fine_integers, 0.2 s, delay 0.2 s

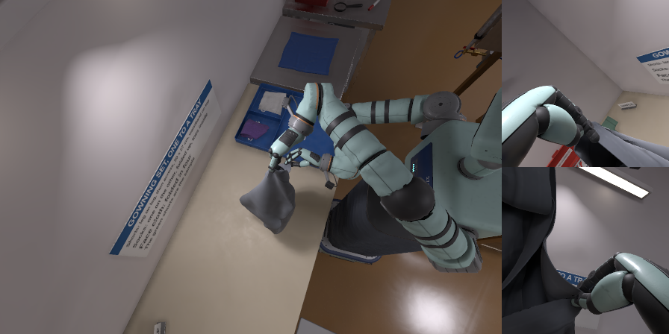R 500 32 412, 79 24 -56, 60 -44 67, 0, tips 13 32 105, 18 41 105, 3 38 105. L 528 129 603, 16 33 -93, -40 -84 -37, 0, tips 4 -46 98, 16 -23 95, 3 -52 109. Base. Camera 466 385 1213, 18 -35 -92, -96 -25 -10
50001,3154,41176,20755,14639,12756,0,1339,3205,10508,1815,4053,10501,331,3802,10532,52781,12894,60298,-27019,6095,-1193,0,437,-4615,9842,1579,-2276,9504,328,-5177,10895,0,0,0

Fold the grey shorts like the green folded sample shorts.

51193,1174,43345,19575,16705,11948,10,1919,7483,7611,1361,1180,8599,538,2326,9515,51638,13464,60403,-26596,7558,-1472,0,1741,-7112,8033,1542,-1945,9241,410,-2782,9566,0,-20,-2
